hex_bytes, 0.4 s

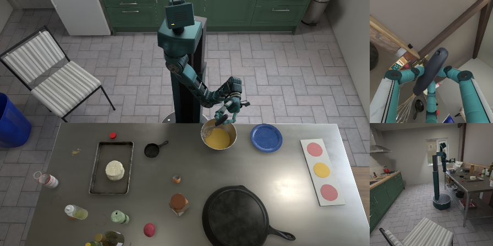R 156 1069 601, -61 -13 -78, -71 -35 61, 27, tips 0 -25 151, 17 10 150, -17 10 150. Base. Camera 2306, -2 88 48, 100 2 0

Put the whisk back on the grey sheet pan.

69C6BAAA38CE93434BEC8800800800800800800800800800800800800
